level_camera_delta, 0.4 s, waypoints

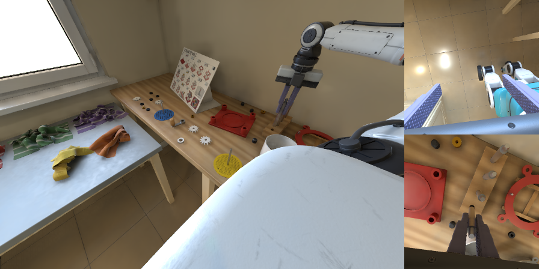R 337 316 490, 0 100 0, 87 0 -49, 15. L -323 156 -146, 0 100 0, 70 0 72, 128. Base. Head -46 43. Camera 465, 0 68 73, 100 0 0

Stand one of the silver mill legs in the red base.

R466416574499502499485 L500500500 B500500500 E500500
